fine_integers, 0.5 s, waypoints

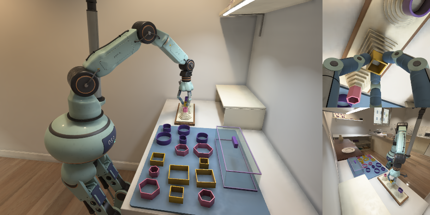R 440 408 87, 2 0 -100, 100 -1 2, 24, tips 0 -18 146, 19 9 147, -19 9 147. Base. Camera 476 -740 525, -16 91 -38, 99 17 -2
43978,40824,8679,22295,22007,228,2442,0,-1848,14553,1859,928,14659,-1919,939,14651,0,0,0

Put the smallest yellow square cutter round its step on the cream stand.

43974,40819,8680,22292,22005,224,4545,0,-2918,14620,2705,1507,14634,-2759,1515,14622,-22,-12,1
